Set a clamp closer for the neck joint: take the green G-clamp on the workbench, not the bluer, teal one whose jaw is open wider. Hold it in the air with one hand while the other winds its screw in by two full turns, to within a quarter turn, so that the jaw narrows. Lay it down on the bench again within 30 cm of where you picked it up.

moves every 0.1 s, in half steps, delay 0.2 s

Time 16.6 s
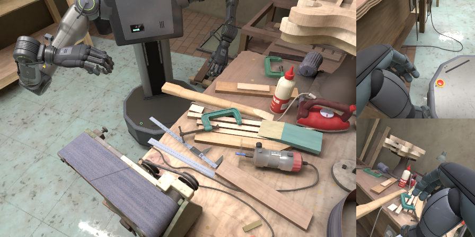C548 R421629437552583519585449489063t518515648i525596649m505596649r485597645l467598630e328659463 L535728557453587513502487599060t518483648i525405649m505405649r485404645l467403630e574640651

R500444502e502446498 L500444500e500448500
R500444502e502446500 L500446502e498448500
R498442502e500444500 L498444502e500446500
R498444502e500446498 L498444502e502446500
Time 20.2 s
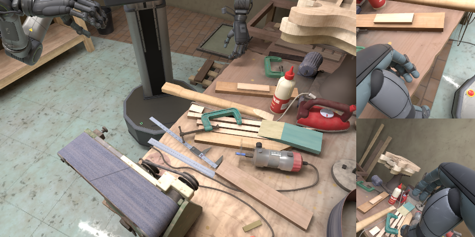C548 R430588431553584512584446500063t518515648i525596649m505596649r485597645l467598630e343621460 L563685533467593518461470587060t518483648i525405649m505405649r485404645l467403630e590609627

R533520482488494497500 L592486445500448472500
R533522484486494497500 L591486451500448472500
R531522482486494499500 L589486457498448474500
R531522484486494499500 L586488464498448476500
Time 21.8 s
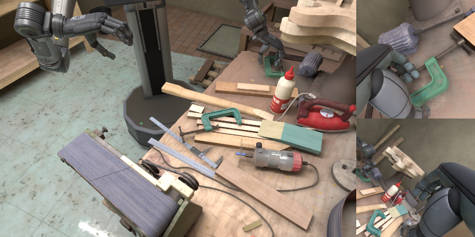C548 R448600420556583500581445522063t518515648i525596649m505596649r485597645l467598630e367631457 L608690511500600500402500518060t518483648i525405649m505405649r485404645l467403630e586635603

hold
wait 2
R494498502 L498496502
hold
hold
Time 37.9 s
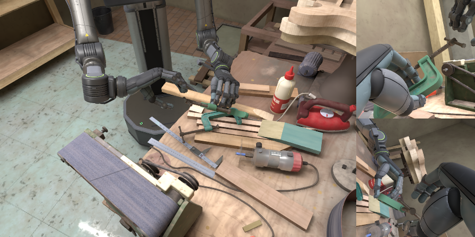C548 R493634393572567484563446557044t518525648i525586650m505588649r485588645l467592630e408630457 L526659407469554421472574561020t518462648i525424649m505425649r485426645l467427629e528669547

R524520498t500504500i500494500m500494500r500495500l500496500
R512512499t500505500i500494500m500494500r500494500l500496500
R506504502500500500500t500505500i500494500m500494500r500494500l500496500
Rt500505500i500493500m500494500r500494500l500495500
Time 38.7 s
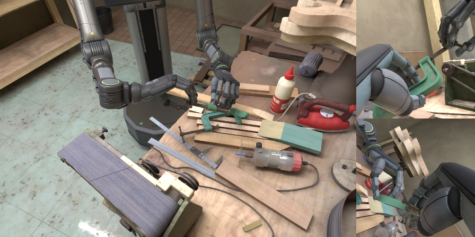C548 R500639392571569486565443550019t518537648i525570650m505576650r485574645l467581630e412629457 L526659407469554422472574562020t518462648i525424649m505425649r485426645l467427629e528669547

R498494504532514502500t499505499i500493499r500494500l500494500
R500490504556526504500t500505499r500494500l500494500
R502490504579538504500t500505500r500494500l500494500
R504488502591544505500l500494500
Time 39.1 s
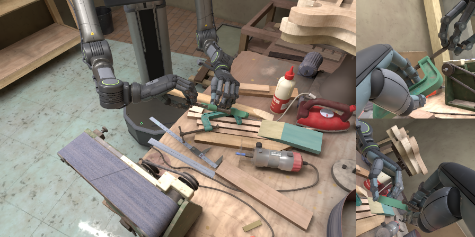C548 R501639393570571490568439540009t518543648i525562649m505577650r485566645l467574630e412630458 L526659407469554422472574562020t518462648i525424649m505425649r485426645l467427629e528669547

R504488500595546505500t501506498i500495499m500496499r500499499l500499500
R502486498595546505500t502518493i499489496m500492498r500499499l501498499
R502488496593544505500t503529487i498482493m500489496l501497499
R502488496591544505500t504528487i498483492l500498499
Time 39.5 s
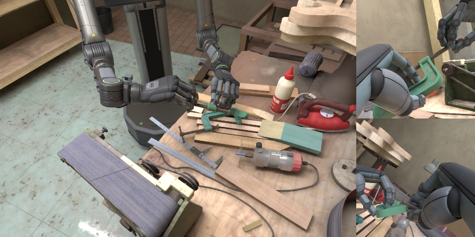C548 R501637393567573511574433490003t518547648i525560649m505575649r485562645l467570630e412633461 L526659407469554422473574562020t518462648i525424649m505425649r485426645l467427629e528669547

R502490494591544505500i501482492m501490496
R500492494591544505500r500499500
R499494492591544505500t503526488
R500494494591544507500
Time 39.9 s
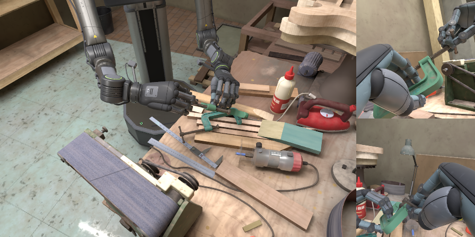C548 R502636393570564530567454442000t517550646i523560649m505573649r485561644l467567629e412636464 L526659407469554422473574562020t518462648i525424649m505425649r485426645l467427629e528669547

R499496492591542507500
R499498492591542507500
R497500492591542507500
R497500492593544507500
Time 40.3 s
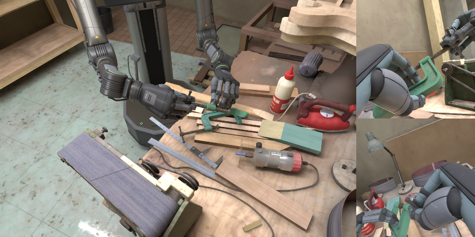C548 R503634392577548541550494414000t515550646i520560649m505573649r485560644l467567629e413637466 L526659407469554422473574562020t517462648i525424649m505425649r485426645l467427629e528669547

R497502492595546507500
R497502492599546507500 Lt504470488i500518493
R496504494601546507500m500492497
R496504496591542505500
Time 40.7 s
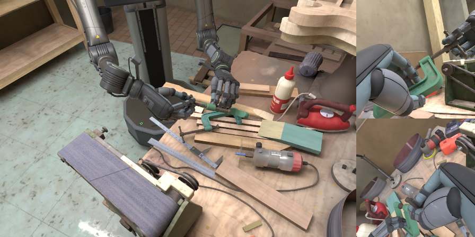C548 R503634390587529541527542413000t515550646i520560649m505573649r485560644l467567629e415636465 L526659407469554422473574561020t517462648i525424649m505425649r485426645l467427629e528669547

R496502498561528506500i503481492
hold
R498498502512504501500t506525489
Rt504517493i500486494m500495498l500501501
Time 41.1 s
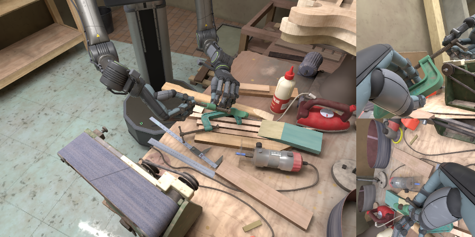C548 R503635389594515531509577437000t516550646i523560649m505572648r485560644l467567629e416634464 L526659407469554421473574561020t518462648i526425649m505425649r485426645l467427629e528669547

hold
Ri499486494m500495499
Rl500499500
Ri498486494
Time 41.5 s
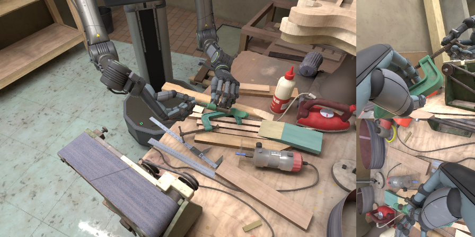C548 R503635389594514531508579440000t517550646i525559649m505572648r485560644l467568630e416634464 L526659407469554421472574561020t518462648i526425649m505425649r485426645l467427629e528669547

hold
R498494502i498485494l500499500
hold
hold
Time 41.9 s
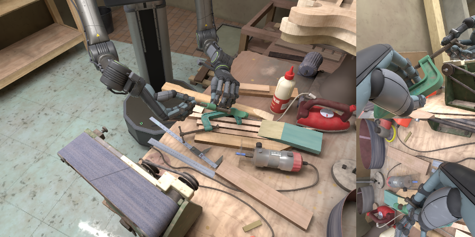C548 R503635389594514531508579440000t517550646i525560649m505572649r485560644l467567630e416634464 L526659407469554421472574561020t518462648i526424649m505425649r485426645l467427629e528669547

Rt504520492i497484493l500499500
Rt504523490i497482492m500495498
Rt505525489i497481492m500494498l501498500
R496496504t505522491i500484494m500495498
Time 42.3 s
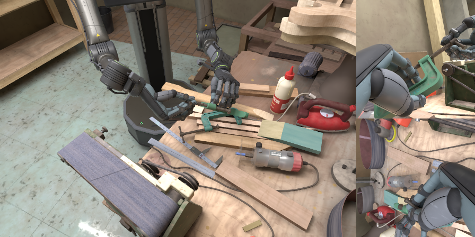C548 R503634389594514531508579440000t516549646i523559649m505572649r485560644l467566630e416634463 L526659407469554421472574561020t518462648i526424649m505425649r485426645l467427629e528669547

R494496502t503509497i500493497m500498499l500500499
Rt499500500i498500500m500501500l499501500
R492496501t500500499i499502500r500501500l499502500
R490496501t501501499i499503500m500501500r500502500l500502501
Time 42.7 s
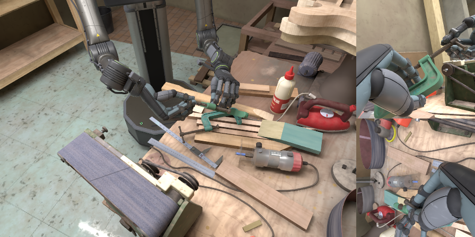C548 R503634389594514531508579440001t515547647i524559649m505572648r485560644l467565629e416634464 L526659407469554421473574561020t518462648i526424649m505425649r485426645l467427629e528669547

R490496499t501500499i499503500m500501500l500503500
R490496499t501500500m500503500r500503500l500503500
R486496497t501495500i500509499m500506500r500507500l500507500
R482496495t502490500i501513497m500509500r500508499l499511500
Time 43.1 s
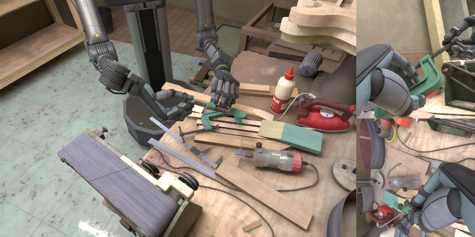C548 R502634388594514531508579440004t515545647i523560649m505574649r485563644l467568630e415634463 L525659407469554421473574561020t518462648i526425648m505425649r485426645l467427629e528669547

R473496494t502486501i501518497m500511501r500512500l500512500
R465494493t501487501i501519500m500511500r500516501l501511500
R454484497490498499500t501488501i501515502m500511500r500515501l501512500
R444472506480496497500t500489500i501512502m500511500r500515500l500512500
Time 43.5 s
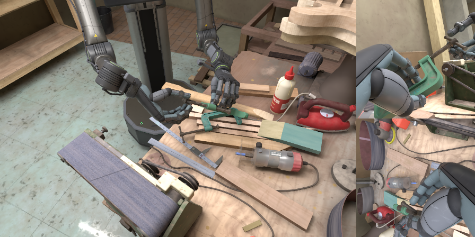C548 R499634387594514531508579440033t518532648i524579647m505586649r485577644l467582630e412634462 L526659407469554422472574561020t518462648i526424649m505425649r485426645l467427629e528669547

R447466512454484495500t500491500i500508501m500508500r500510500l500509500
R457464515427470493500i500505500m500504500l500505500
R469468514407458495500m500501500
R483476511401454495500m500498500r500501500
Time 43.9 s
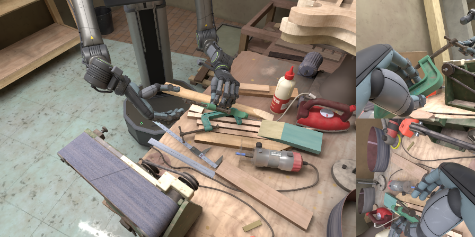C548 R491630388592519534514564425057t518520648i525592649m505597649r485592645l467595630e406637463 L526659407469554421472574561020t518462648i526424649m505425649r485426645l467427629e528669547

R493482513399454495500m500497500
R499488514401456495500m500497500
R499492514403456495500m500497500
R499494516405458495500
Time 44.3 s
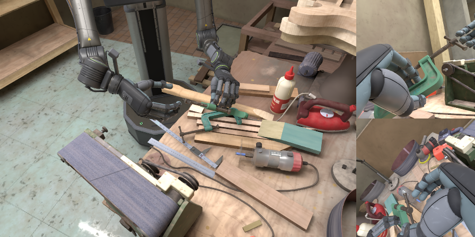C548 R489628390583539541538516409057t518519648i525592649m505595649r485593645l467595630e403639464 L526659407469554422472574561020t518462648i526424649m505425649r485426645l467427629e528669547

R497496516407458495500
R497496516407458495500m500499500
R497498514407456495500
R497498514405456495500
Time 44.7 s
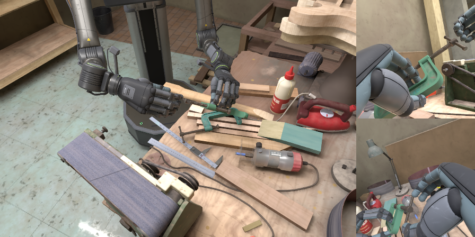C548 R488628392574558534558469425056t518519648i525592649m505593649r485593645l467595630e402639464 L526659407469554421472574561020t518462648i526424649m505425649r485426645l467427629e528669547

R495500514405456495500
R495504514403456495500
R495504514403456495500
R495506512401456495500
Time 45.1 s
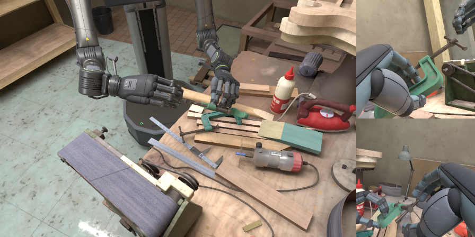C548 R488629393569570517571438467055t518519648i525592649m505592649r485593645l467595630e402637462 L526659407469554421472574561020t518462648i526424649m505425649r485426645l467427629e528669547

R493508511401454495500
R497510508399452495500
R503514508399452495500
R509514507401454495500
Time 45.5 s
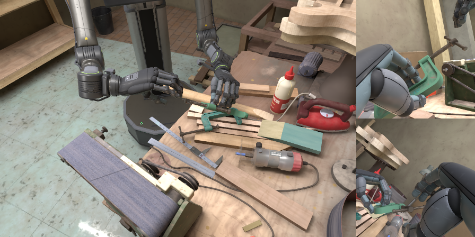C548 R487631394569572494571433522055t518519648i525592649m505592649r485593645l467595630e402635460 L526659407469554421472574561020t518462648i526424649m505425649r485426645l467427629e528669547

R508512505426466497500
hold
hold
hold
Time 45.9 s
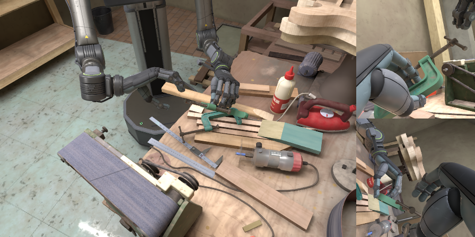C548 R489633393574564478561452563055t518519648i525592649m505592649r485593645l467595630e404632458 L526659407469554421472574561020t518462648i526424649m505425649r485426645l467427629e528669547

hold
R498496504
R510498503504500502500t500503500i500497500m500497500r500497500l500498500
R534504505512502503500t500505500i500495500m500495500r500495500l500496500
R552512502516504503500r500495500l500496500
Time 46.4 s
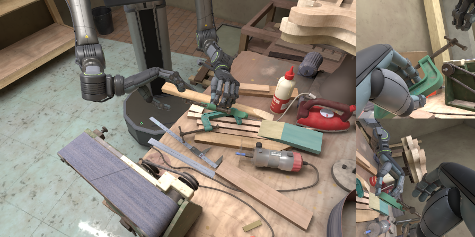C548 R489633393574564478561453564054t518520648i525592649m505592649r485592645l467595630e404632458 L526659407469554421472574561020t518462648i526424649m505425649r485426645l467427629e528669547

R556524500t500504500i500496500m500495500r500495500l500496500
R546526497t500503500i500496500m500495500r500495500l500496500
R532522498t500503500i500496500m500495500r500495500l500496500
R518516499t500504500i500496500m500495500r500495500l500496500
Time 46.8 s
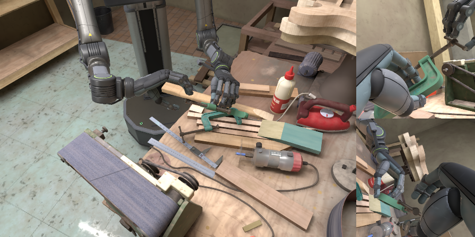C548 R498637393572566481562449560043t518525648i525586649m505585649r485585645l467589630e410630458 L526659407469554421472574561020t518462648i526424649m505425649r485426645l467427629e528669547

R508508499t500504500i500496500m500495500r500495500l500496500
Rt500504500i500496500m500495500r500495500l500495500
R500498502t500504500i500496500m500495500r500495500l500495500
Rt500504500i500496500m500495500r500495500l500495500
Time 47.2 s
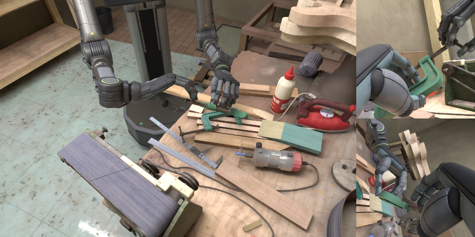C548 R500639392572566481562449559032t518529648i525581649m505579649r485579645l467584630e412629457 L526659407469554421472574561020t518462648i526424649m505425649r485426645l467427629e528669547

Rt500504500i500496500m500495500r500495500l500495500
R498496504506504500500t500504500i500496500m500500499r500495500l500495500
R498496504522510500500t500505500i500496500m500501500r500495500l500495500
R500494504542520503500t500505500i500496500r500495500l500495500
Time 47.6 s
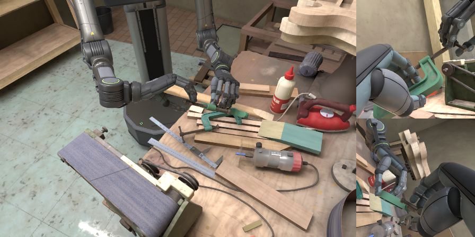C548 R500639392572567481562449559023t518534648i525576649m505574649r485573645l467577630e412629457 L526659407469554422472574562020t518462648i526424649m505425649r485426645l467427629e528669547

R502490504566532503500t500505500i500496500r500495500l500494500
R502488504585540504500t500505500i500496500r500495500l500494500
R502488502595544505500t500505500i500496500r500495500l500500499 Lt504470489i498518493m501507497
R502486500597546505500t500505500i500496500r500495500l500502500
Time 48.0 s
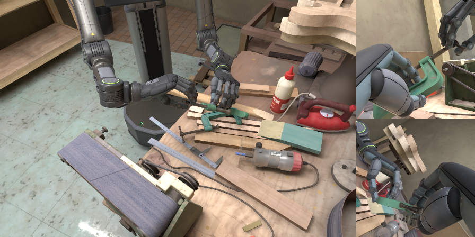C548 R501638393569572493570436530015t518540648i525571649m505576649r485566645l467571630e412631459 L526659407469554422473574562020t518462648i526424649m505425649r485426645l467427629e528669547

R504486500595546505500t500505500i500495500
R502488498593546505500t500505500i500495500r500499499
R502488496592546503500t500505500i500495500
R502490496592546503500t500502499i500499499m500499499r500502499l500499500
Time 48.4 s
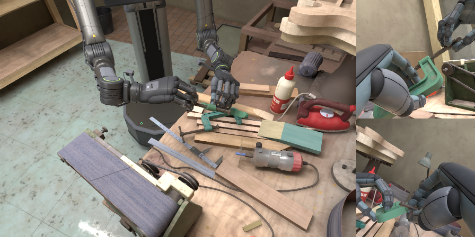C548 R502637394567572515574437476007t518546648i525565649m505576649r485563645l467573630e412634462 L526659407469554422473574562020t518462648i524424648m505425649r485426645l467427629e528669547

R502492494592544503500t501512495i500495497m500495498l500498499
R502492494590544503500t502523490i499489495m500492497r501499499
R501492492591544505500t503528487i499486494m500490496r501495498l500498499
R499494492591544505500m501491497r501497499
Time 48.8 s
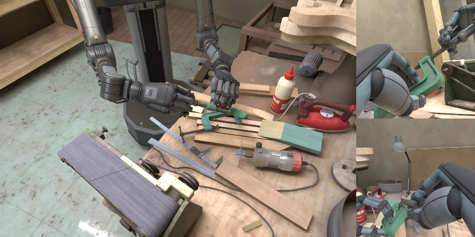C548 R502635393572561533563463432000t519551646i525562648m505576649r485565644l467571629e413637465 L526659407469554422473574562020t518462648i524424648m505426649r485427645l467427629e528669547

R497494492593544505500m501491497
R497498490593544505500
R497498490593544505500
R497500490595544505500t503524488
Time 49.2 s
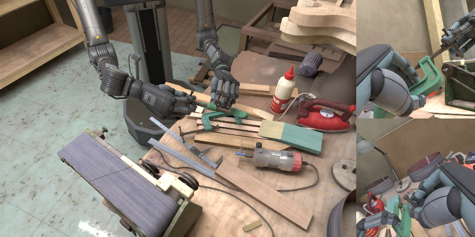C548 R503634392580543542543507410000t519553646i525562648m505575649r486563644l467570629e414638467 L526659407469554421473574561020t518462648i524424648m505426649r485427645l467427629e528669547

R495500492597546507500
R493502492599546507500
R494502494597546507500
R494502496573534505500
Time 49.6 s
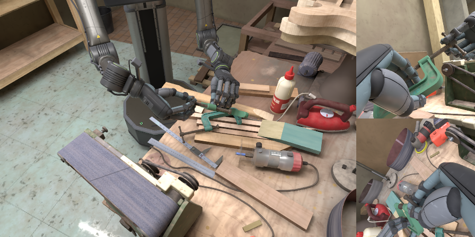C548 R503634390590523538520556419000t519553646i525563648m505575649r486563644l467570629e415636466 L526659407469554421473574561020t518462648i524424648m505426649r485427645l467427629e528669547

R496500498542520503500
hold
hold
hold
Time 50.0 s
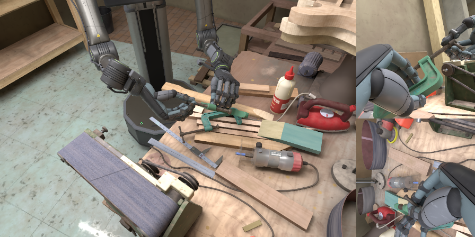C548 R503635389594514530507579439000t519553646i525563648m505575649r486563644l467570629e416635464 L526659407469554421473574561020t518462648i524424648m505426649r485427645l467427629e528669547

hold
R494496500t501514494i499492497m500495498
R492494501t500501500i500499500m500499500r500499500
R490494501t500499500i500501500m500501500r500501500l500501500
R490496499r500501500
R490498499t501500499i500500499m500501500r500501500l500502500
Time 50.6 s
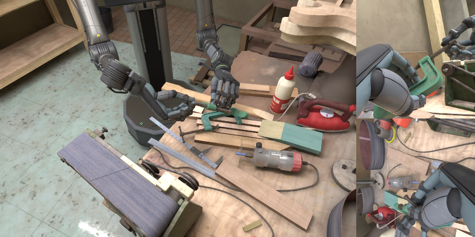C548 R503634389594514530507579439001t518551647i525564649m504576649r486563644l467570629e416635464 L526659407469554422473574561020t518462648i524424648m505426649r485427645l467427629e528669547

R490498499i500500499m500502500r500501499l500502500
R486496497t501497500i500503500m500505500r500504500l500505500
R480496495t500486501i500512500m500508500r500509500l500508500
R471494494t499479501i500515500m500510500r500516500l500511501
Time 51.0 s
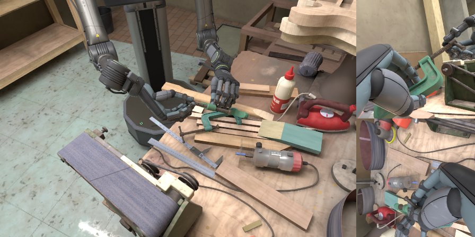C548 R502634388594514530507579439005t519549646i525566648m505578649r486566644l467572629e415635464 L526659407469554422473574562020t518462648i524424648m505426649r485427645l467427629e528669547

R461492493498500500500t499479501i500518500m500511500r500514500l500512501 Lt502470489
R454482495492496499500t499485500m500511500r500512500l500511500
R450474498480488497500t500490500i500509500m500511500r500512501l500511500
R454468501454474495500t500493500i500506500
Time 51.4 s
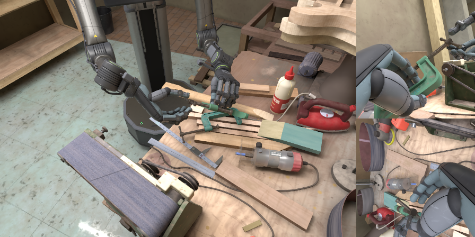C548 R498634387594514530507579439042t518528647i525585649m504590649r486582644l467586630e411635462 L526659407469554422472574562020t519462648i524424648m505426648r485428644l467427629e528669547

R464466507425462493500t500496501m500503500
R475468510407456493500m500499500
R485476511401454491500m500498500
R493482513401454491500m500497500
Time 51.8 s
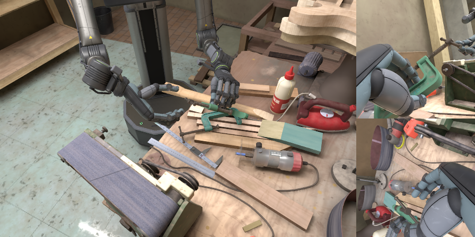C548 R491630387590522538519559422059t518519648i525592649m504599649r486592645l467595630e405636462 L526659407469554422472574561020t519462648i524424648m505426648r485428644l467427629e528669547

R497488514403456493500m500497500
R499492514405458493500m500497500
R499494514405458493500m500497500
R499496516407458493500
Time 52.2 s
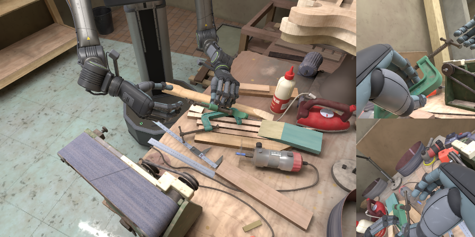C548 R489628389580542543543510410057t518519648i525592649m504595649r486592645l467595630e403637462 L526659407469554422472574561020t519462648i524424648m505426649r485428644l467427629e528669547

R497496516407456493500m500498500
R497496516407456493500 Lt500470489m500505498
R497498514407456493500
R495502514407456493500
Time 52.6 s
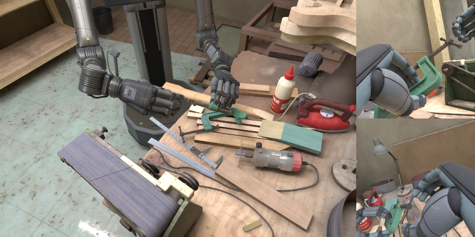C548 R489628391572560534563465430056t518519648i525592649m504593649r486592645l467595630e402636462 L526659407469554422472574561020t519462648i524424648m505426649r485428644l467427629e528669547

R495504514407456493500
R493504513405456493500
R493504513403456491500
R493506511401454491500
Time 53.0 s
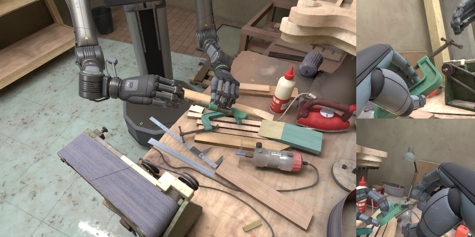C548 R488630392568571517573437474056t518519648i525592649m504592649r486592645l467595630e402634460 L526659407469554421472574561020t518463648i524424648m505426649r485428644l467427629e528669547

R497510510399454493500 Li501518493r499500500
R505514508399452493500
R509516507403454493500
R508510505429466495500
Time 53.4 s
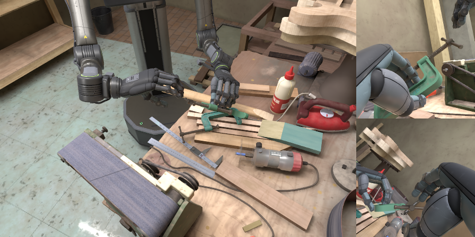C548 R488631392570571493570435530056t518519648i525592649m504592649r486592645l467595630e403632457 L526659407469554421472574561020t518463648i525424648m505426649r485427644l467427629e528669547

hold
hold
hold
hold
